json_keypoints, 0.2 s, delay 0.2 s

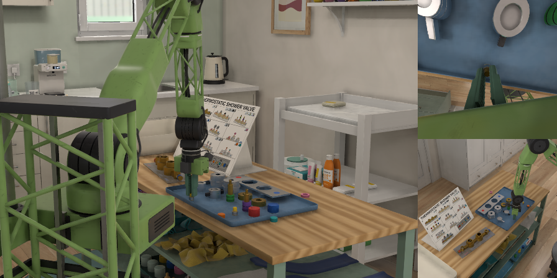R 690 25 16, 0 0 -100, -22 -98 0, 11. Base. Camera -1179 -705 628, 92 33 -20, 34 -94 0
{"arm": {"points": [690.1, 25.3, 136.1, 693.5, 40.5, 16.1, 686.8, 10.0, 16.1]}, "base": [0.0, 0.0, 0.000]}

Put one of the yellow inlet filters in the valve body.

{"arm": {"points": [691.7, 27.0, 148.9, 694.6, 39.5, 28.9, 689.0, 14.2, 28.9]}, "base": [0.0, -0.1, 0.000]}
